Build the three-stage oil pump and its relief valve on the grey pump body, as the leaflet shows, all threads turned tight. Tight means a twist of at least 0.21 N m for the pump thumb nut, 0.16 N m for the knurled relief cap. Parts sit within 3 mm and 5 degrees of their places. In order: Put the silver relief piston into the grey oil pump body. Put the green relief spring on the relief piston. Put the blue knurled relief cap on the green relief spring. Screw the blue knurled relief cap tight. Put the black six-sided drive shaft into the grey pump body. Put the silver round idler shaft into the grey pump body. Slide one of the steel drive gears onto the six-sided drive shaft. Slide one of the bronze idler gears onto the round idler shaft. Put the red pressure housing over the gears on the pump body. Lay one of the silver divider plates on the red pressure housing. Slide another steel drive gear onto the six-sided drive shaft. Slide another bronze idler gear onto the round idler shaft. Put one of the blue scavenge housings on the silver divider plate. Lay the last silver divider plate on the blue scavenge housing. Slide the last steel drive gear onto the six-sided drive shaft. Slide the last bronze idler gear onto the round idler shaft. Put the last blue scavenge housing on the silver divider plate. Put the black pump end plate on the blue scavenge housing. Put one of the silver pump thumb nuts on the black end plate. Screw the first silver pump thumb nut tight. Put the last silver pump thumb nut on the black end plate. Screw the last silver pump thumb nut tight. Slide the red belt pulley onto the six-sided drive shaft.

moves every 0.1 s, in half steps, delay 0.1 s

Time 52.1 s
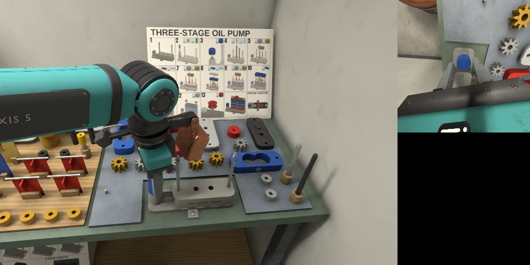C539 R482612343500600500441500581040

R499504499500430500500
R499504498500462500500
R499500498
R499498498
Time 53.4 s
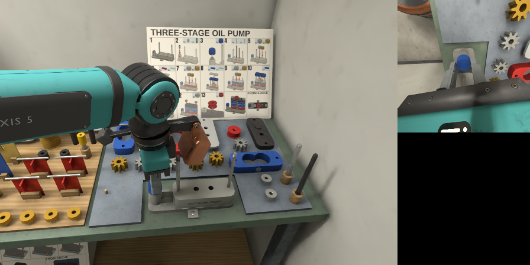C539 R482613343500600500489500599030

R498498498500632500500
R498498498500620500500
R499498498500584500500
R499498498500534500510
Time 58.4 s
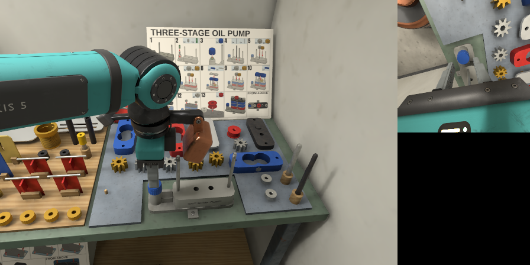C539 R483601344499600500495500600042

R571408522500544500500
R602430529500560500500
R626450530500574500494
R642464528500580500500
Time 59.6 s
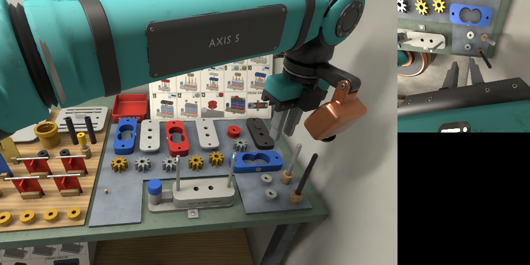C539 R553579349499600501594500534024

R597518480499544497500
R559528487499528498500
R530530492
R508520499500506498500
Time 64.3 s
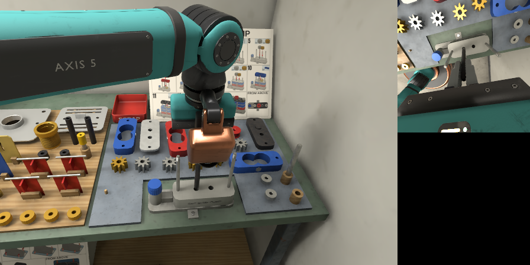C539 R505591346500600501599500513010

R498506500500504500500
R498510500
R498510500
hold
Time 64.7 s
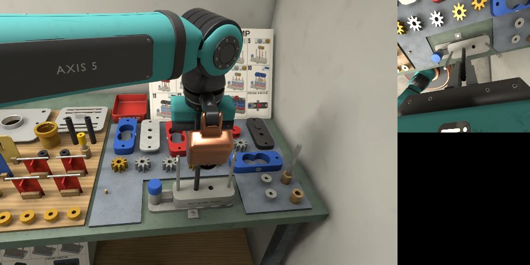C539 R505592346500600501599500511010

R498502498
hold
hold
hold
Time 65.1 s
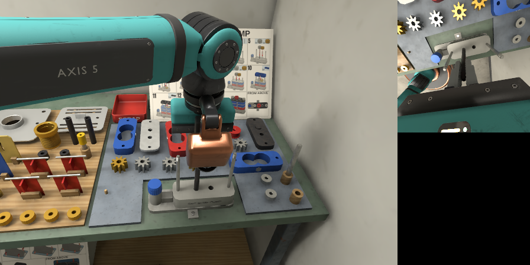C539 R505593346500600501599500511010

R498514500
R498530500
R498538500
R498532498
R498520498
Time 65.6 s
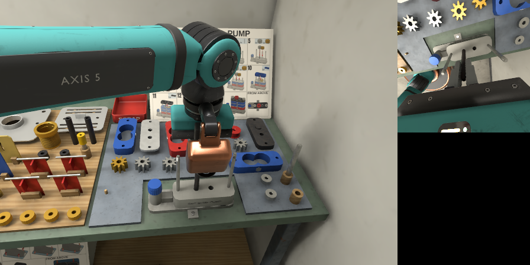C539 R505598346500600501599500511010

hold
hold
hold
R498498500500500500511
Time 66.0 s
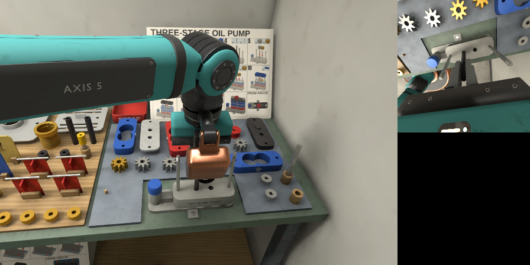C539 R505600346500600501599500511010

hold
hold
hold
hold
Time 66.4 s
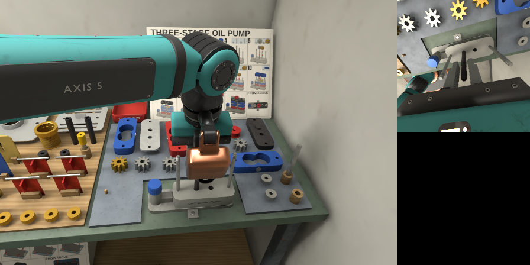C539 R505600346500600501599500511021

hold
hold
R498478498
R498456498
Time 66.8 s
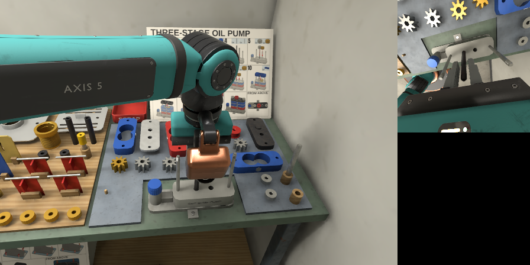C539 R505599346500600501599500511021

R498426500
R502406500
R518402504502504500500
R537412508506508501500
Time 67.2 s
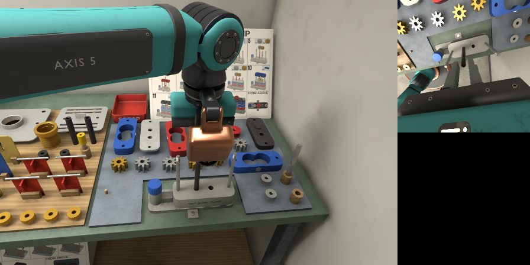C539 R506585346500600501599500511021

R571436518510512501500
R598460525516516501500
R624484531518520501500
R639502533520522499505
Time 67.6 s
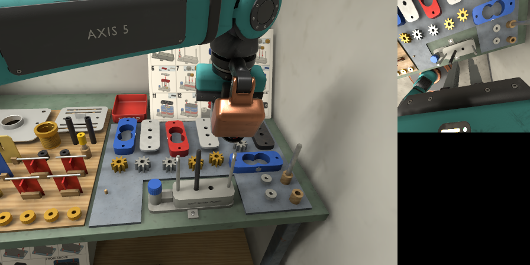C539 R521576351500600509600500502021

R643516534522522498500
R643522535522522498500
R640530535522522497500
R635536535520522496500
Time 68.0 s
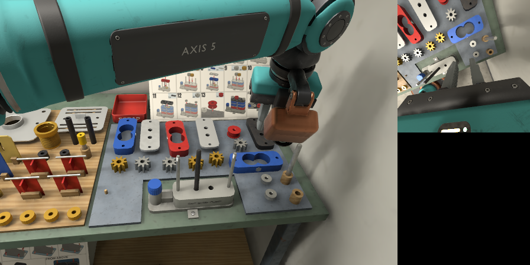C539 R550581358502597523599501487026

R614544527518520496500
R586550521514514496500
R549546511509508496500
R524538505
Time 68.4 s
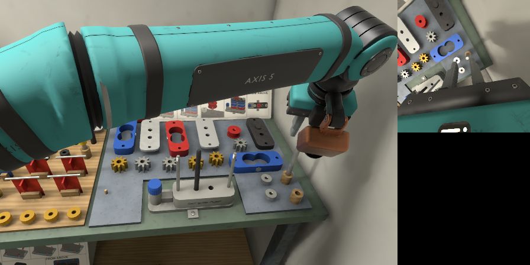C539 R565590361506595530598501479026

R505522503
hold
R498502500500502500500
hold
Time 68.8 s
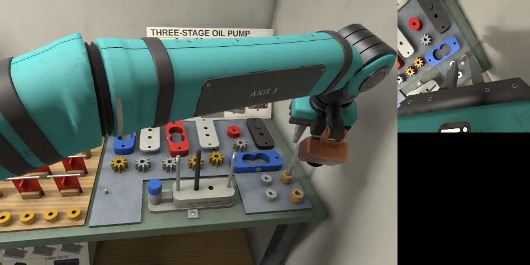C539 R565592361506595530598500479026

hold
R496500501500490500500
R494506501500482498500
R492512502500474498500
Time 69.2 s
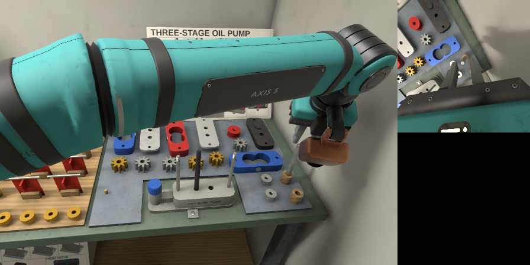C539 R565592361505595531599500483026

R492520501500474500500
R494530501500480500500
R496538500
R496534500
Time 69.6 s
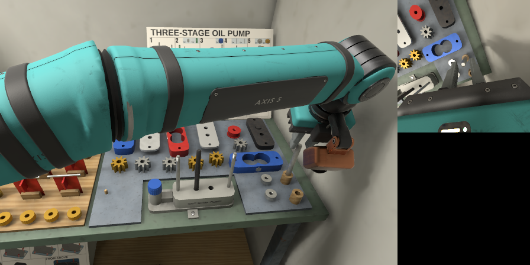C539 R565598362501595531600500495026

R496524500
R496512500
hold
hold
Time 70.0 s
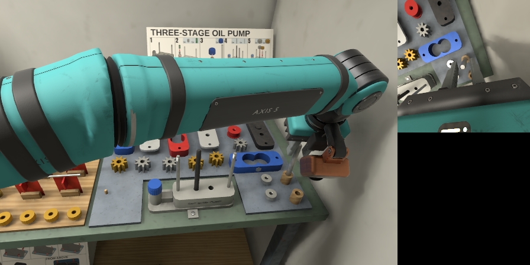C539 R564601362501595531600500496026

hold
R498498500500500500474
hold
hold
hold
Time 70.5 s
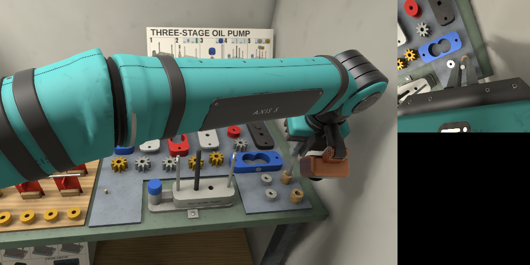C539 R564602362501595531600500496011

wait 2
R498476500
R496454500
R492432498500498500500
R484424499500494498500
R454430500500476500500
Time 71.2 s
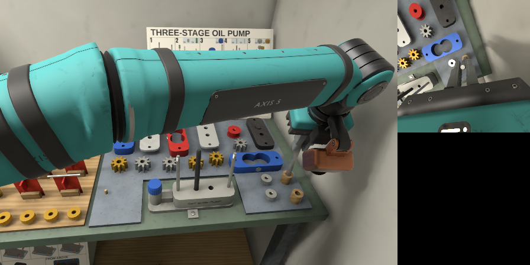C539 R564592362501595531600500497011

R422444501500458500500
R382464496500432500500
R358476489500414500500
R348490478500400500500
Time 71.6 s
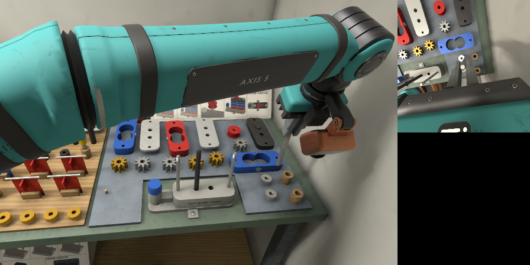C539 R549585361493595530597500525011

R353496467499394502500
R369504456499392502500
R389508448499396502500
R415514448500410503500
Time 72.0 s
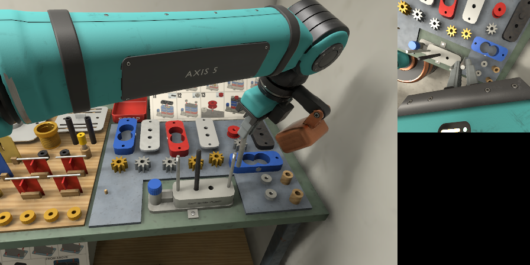C539 R525585355476595519562500578011

R437518453501426502500
R463526465500450500500
R479528478500472500500
R491518490498488501500
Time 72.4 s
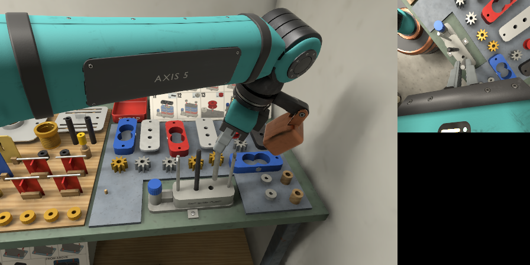C539 R514590348470595508523499597011

hold
hold
hold
R498502498
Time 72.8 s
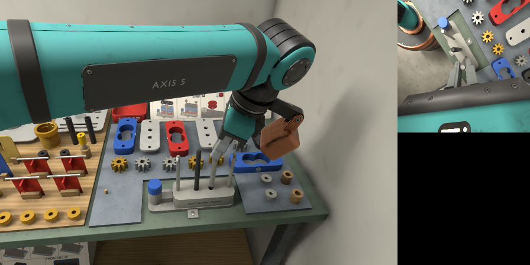C539 R514591347469595506522500598011

R498508498
R498512498
R498510498
R498506498
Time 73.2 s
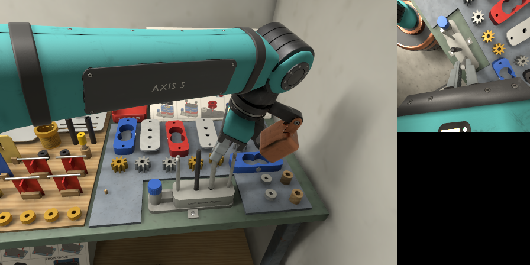C539 R514593347469595506522500598011

hold
hold
hold
R498514500
R498530500
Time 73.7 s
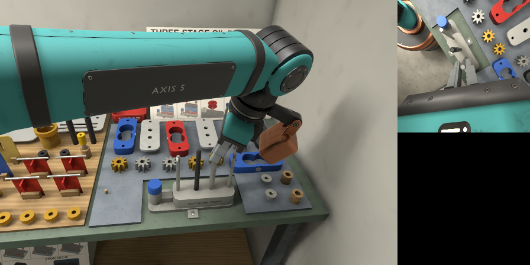C539 R514594347469595507522500598011

R498540500
R498534498
R498520498
hold
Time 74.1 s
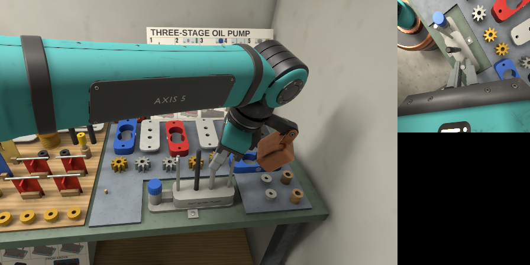C539 R514601347469595506522500598011

hold
R498498498500500500511
hold
hold
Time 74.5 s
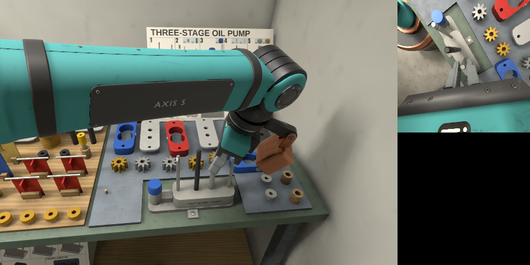C539 R514601347469595507522500598022

R498498500
hold
hold
R498478498
R498458500
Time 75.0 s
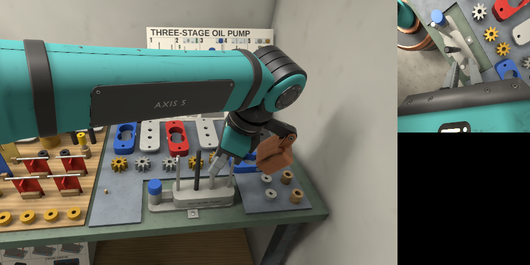C539 R514601347469595507522500598022

R495432503500498498500
R492422512500496500500
R484430530500486500500
R474452551500478502504
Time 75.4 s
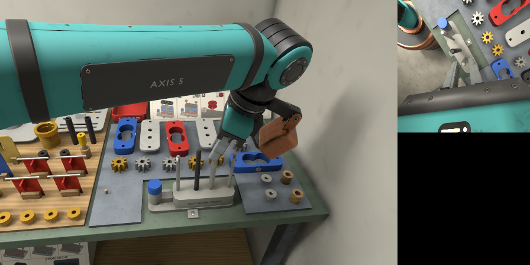C539 R513588349470595506519500598022

R461488571500464502500
R448518583500454502523
R433550583500444502500
R421572575500438504508
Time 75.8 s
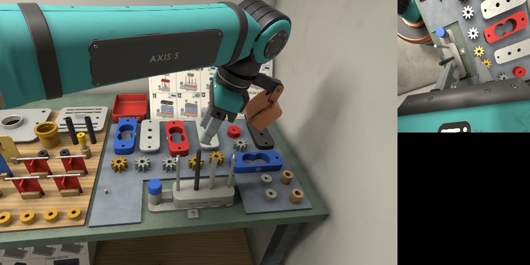C539 R505590363468595497493500600049

R416584554500436504500
R417586534501440504500
R434584513501452502500
R454578502502468501500
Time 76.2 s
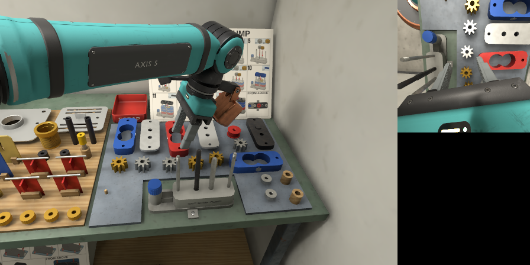C539 R491605370469594485457500590055

R477564498500484500500
R489546499
R497524498500498500500
hold
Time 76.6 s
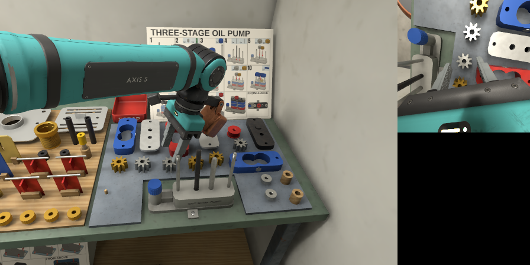C539 R488615370470594483450500587055

hold
hold
R498516499
R498534499
R498542499
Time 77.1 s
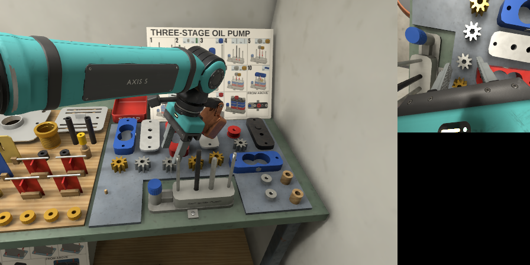C539 R488618370470594483450500587055

R499536497
R499520497
hold
hold
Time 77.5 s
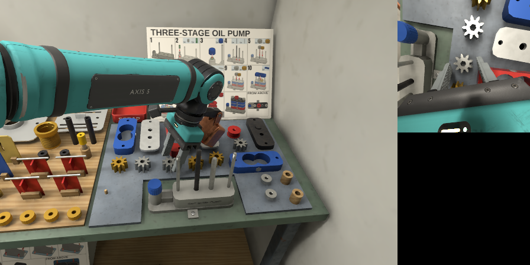C539 R488623370470594483450500587055

R498498499500500500477
hold
hold
hold
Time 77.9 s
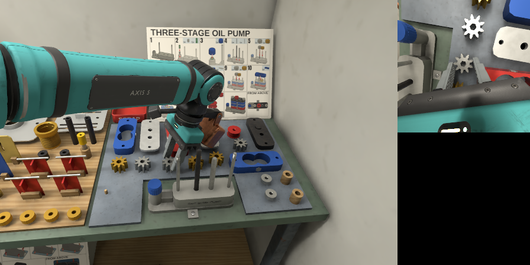C539 R488623370470594483450500587040

hold
R498498499500500500491
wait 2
R499478497
R501454498
R504418493
R507390488
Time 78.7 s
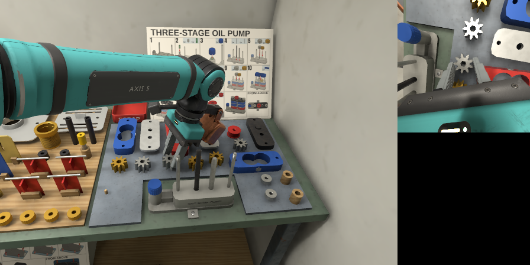C539 R488614370470594483450500587040

R516370477
R524366463
R533378450
R542392439
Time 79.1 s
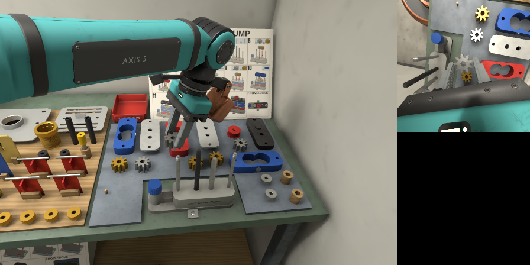C539 R492594364470594483450500587040

R551408428500498500500
R555422421
R552446426
R543472437
